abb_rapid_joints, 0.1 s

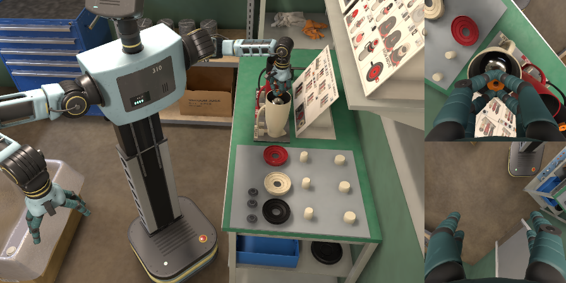R joints 8 106 3 110 -71 95 111, 380 -418 492, 0 0 -100, 0 100 0, 112, tips 19 -66 131, 19 66 131, -19 66 131, -19 -66 131. L joints -50 31 65 112 -122 101 146, 151 582 270, 0 0 -100, -100 3 0, 0, tips 20 3 131, 19 -5 131, -19 -6 131, -19 8 131. Torso joints 909. Base. Camera 1029 -362 1284, -58 38 -72, 58 81 -4
T_ROB_R: MoveAbsJ [7.8,106.0,3.4,110.4,-71.0,94.9,110.6], vmax, fine, tool0;
T_ROB_R: g_MoveTo 111.7;
T_ROB_R: Set_thumb [18.6,-65.9,131.2];
T_ROB_R: Set_index [18.6,65.7,131.2];
T_ROB_R: Set_middle [-18.6,65.7,131.2];
T_ROB_R: Set_ring [-18.6,-65.7,131.2];
T_ROB_L: MoveAbsJ [-49.7,31.0,65.4,112.3,-122.0,101.3,146.0], vmax, fine, tool0;
T_ROB_L: g_MoveTo 0.0;
T_ROB_L: Set_thumb [19.7,3.3,130.8];
T_ROB_L: Set_index [18.6,-4.9,131.0];
T_ROB_L: Set_middle [-18.6,-5.6,131.1];
T_ROB_L: Set_ring [-18.6,8.2,131.3];
Set_torso [909.2];
Set_base [0.0,0.0,0.0];

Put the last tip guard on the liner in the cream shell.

T_ROB_L: MoveAbsJ [-49.4,30.8,64.3,111.6,-122.7,100.1,145.8], vmax, fine, tool0;
T_ROB_L: Set_thumb [18.7,-0.9,128.8];
T_ROB_L: Set_index [18.6,2.9,127.2];
T_ROB_L: Set_middle [-18.6,2.6,127.4];
T_ROB_L: Set_ring [-18.6,0.0,128.1];
